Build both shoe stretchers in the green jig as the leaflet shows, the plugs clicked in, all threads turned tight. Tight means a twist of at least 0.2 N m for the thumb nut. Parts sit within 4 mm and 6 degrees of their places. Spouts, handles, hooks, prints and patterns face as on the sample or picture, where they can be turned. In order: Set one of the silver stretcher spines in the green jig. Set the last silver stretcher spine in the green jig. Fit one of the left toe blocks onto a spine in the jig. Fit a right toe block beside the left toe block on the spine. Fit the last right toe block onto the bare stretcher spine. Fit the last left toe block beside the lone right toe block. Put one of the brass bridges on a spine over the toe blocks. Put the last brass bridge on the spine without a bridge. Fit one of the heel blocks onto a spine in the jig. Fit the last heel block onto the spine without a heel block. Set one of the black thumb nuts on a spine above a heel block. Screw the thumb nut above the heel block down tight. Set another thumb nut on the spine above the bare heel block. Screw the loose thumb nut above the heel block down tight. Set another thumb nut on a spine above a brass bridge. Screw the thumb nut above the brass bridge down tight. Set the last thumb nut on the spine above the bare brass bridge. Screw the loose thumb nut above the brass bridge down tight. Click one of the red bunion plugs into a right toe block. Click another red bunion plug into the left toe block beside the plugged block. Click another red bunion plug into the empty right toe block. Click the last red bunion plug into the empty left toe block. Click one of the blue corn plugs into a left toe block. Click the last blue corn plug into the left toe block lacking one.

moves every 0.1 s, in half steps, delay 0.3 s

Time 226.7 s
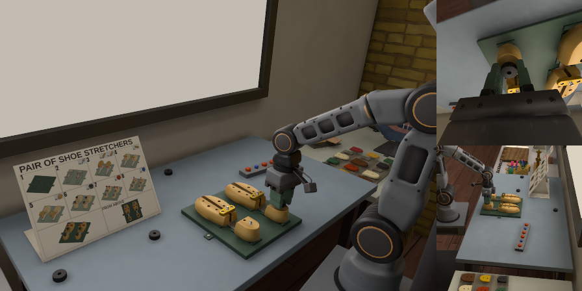C524 R552631460501600500423500436029e609540412

hold
R500502500500548500500
R500504500500594500500
R500504500500618500500
R500504500500618500500
R500504500500618500500
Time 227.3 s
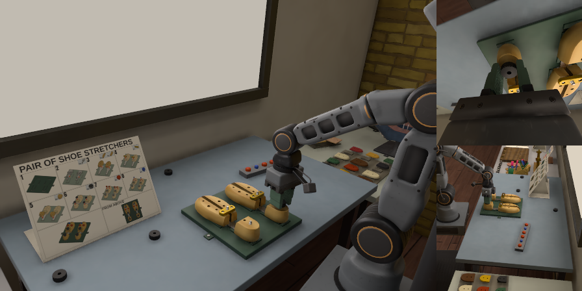C524 R552631460501600500416500446028e609540412

R500504500500620500500
R498504500500620500500
R498504500500620500500
R498502500500618500500
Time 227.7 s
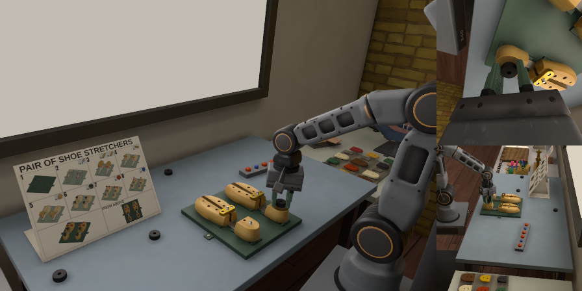C524 R552631460500600500403500526028e609540411

R498502500500620500500
R498502500500620500500
R498502500500620500500
R498502500500620500500
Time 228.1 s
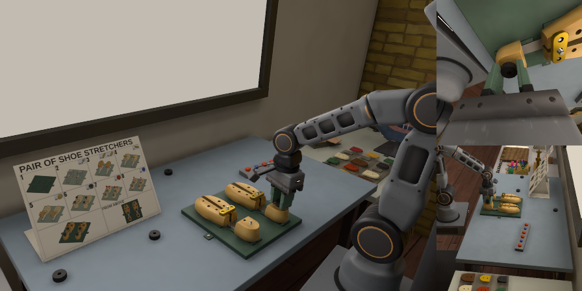C524 R553631460501600500456500590028e609540411

R498502502500620500500
R498502502500618500500
R498502502500620500500
R498502502500620500500
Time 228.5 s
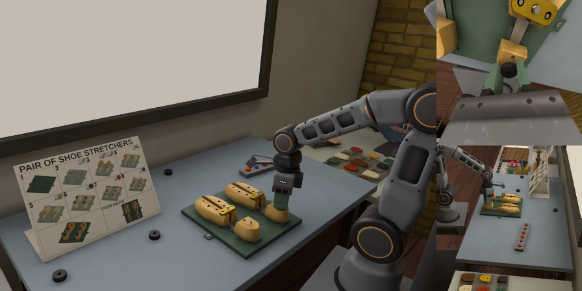C524 R553631460501600500538499592028e609540411

R498502502500618500500
R498502502500620500500
R500502502500620500500
R500502502500620500500
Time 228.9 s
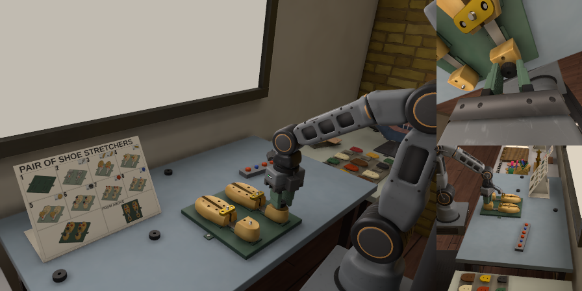C524 R552631460501600500594499533028e609540412

R500502502502620500500
R500502502502620500500
R500502502500620500500
R500502502500618500500
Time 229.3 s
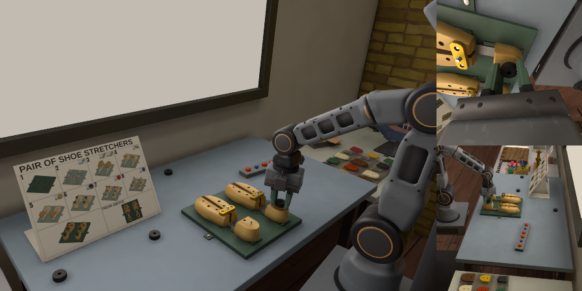C524 R552631460501600500587499451028e609540412

R500500502502620500500
R500500500502620500500
R500500500500612500500
R500500500500572500500
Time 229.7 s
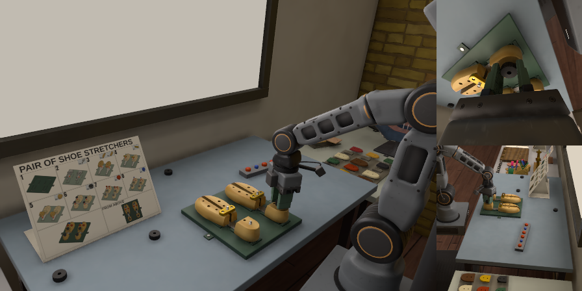C524 R552631460501600499521499402028e609540412

hold
hold
hold
R500500500500500500510
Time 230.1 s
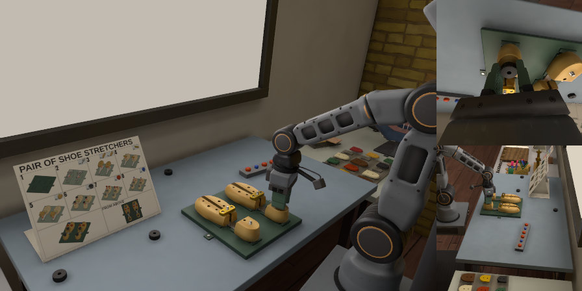C524 R552631460501600500450500413028e609540412

hold
hold
hold
hold
hold
